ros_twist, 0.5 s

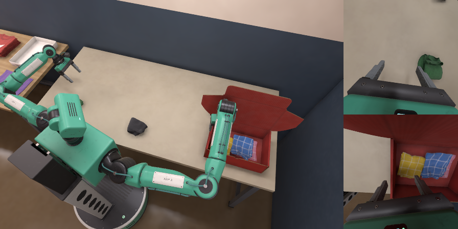R 541 -536 988, 0 0 -100, 49 -87 0, 77. L 415 465 949, 12 -49 -87, -96 -26 1, 90. Base. Camera -82 -613 2019, 46 28 -84, 53 -85 1

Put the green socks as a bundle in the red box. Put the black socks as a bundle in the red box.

right_twist: {linear: {x: -0.071, y: 0.214, z: 0.003}, angular: {x: 0.00, y: 0.00, z: 0.64}}
right_gripper: {position: 0.084}
left_twist: {linear: {x: 0.000, y: 0.000, z: 0.000}, angular: {x: 0.00, y: 0.00, z: 0.00}}
left_gripper: {position: 0.090}
cmd_vel: {linear: {x: 0.000, y: 0.000}, angular: {z: 0.000}}
